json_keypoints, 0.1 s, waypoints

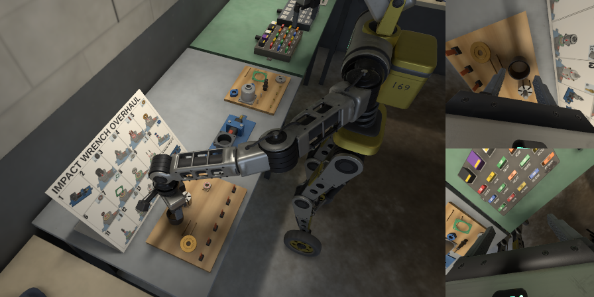R 329 -431 189, 0 0 -100, -50 -87 0, 110. L 442 606 84, 0 0 -100, 86 -50 0, 58. Base. Camera 131 927 911, 25 -56 -79, -91 -41 0
{"right": {"points": [328.7, -431.5, 309.0, 361.6, -374.9, 189.2, 296.5, -487.5, 188.8]}, "left": {"points": [441.6, 605.8, 203.9, 475.8, 586.1, 84.0, 408.0, 625.5, 83.9]}, "base": [0.0, 0.0, 0.000]}

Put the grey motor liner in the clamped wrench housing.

{"right": {"points": [329.0, -431.2, 309.3, 361.9, -374.7, 189.5, 296.8, -487.2, 189.1]}, "left": {"points": [440.9, 608.1, 185.3, 475.1, 588.3, 65.4, 407.3, 627.7, 65.2]}, "base": [-0.2, 0.0, 0.000]}
